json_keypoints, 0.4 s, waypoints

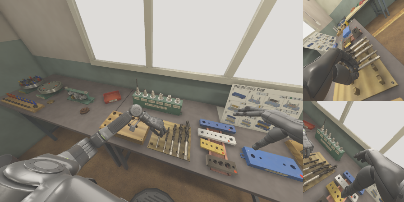R 386 -208 314, 24 29 -93, 81 46 36, 96, tips 15 -12 123, 21 106 124, 4 106 125, -13 107 122, -28 104 102. L 407 107 52, 5 -26 -96, -7 96 -27, 6, tips 15 -35 124, 24 -56 126, 6 -57 125, -10 -41 57, -22 -42 51. Base. Head 21 41. Camera 71 30 626, 70 28 -65, 36 -93 0
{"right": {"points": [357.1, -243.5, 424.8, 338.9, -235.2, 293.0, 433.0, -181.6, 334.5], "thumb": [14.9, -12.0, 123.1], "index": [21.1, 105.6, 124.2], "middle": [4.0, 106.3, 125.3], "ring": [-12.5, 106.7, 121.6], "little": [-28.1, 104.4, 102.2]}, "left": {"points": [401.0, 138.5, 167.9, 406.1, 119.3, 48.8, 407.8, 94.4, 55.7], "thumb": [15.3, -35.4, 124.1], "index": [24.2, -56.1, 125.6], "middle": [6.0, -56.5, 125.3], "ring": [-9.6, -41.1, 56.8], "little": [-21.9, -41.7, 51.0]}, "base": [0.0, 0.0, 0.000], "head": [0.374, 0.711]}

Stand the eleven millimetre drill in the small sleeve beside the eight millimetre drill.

{"right": {"points": [356.6, -243.6, 425.0, 338.5, -235.3, 293.2, 432.6, -181.6, 334.8]}, "left": {"points": [403.2, 170.6, 231.5, 441.7, 156.9, 118.2, 442.6, 137.4, 122.7], "thumb": [17.3, -48.4, 120.1], "index": [22.8, -49.7, 123.4], "middle": [5.7, -50.7, 122.5], "ring": [-10.2, -43.7, 55.2], "little": [-21.6, -41.7, 50.8]}, "base": [0.0, 0.1, 0.000], "head": [0.375, 0.711]}
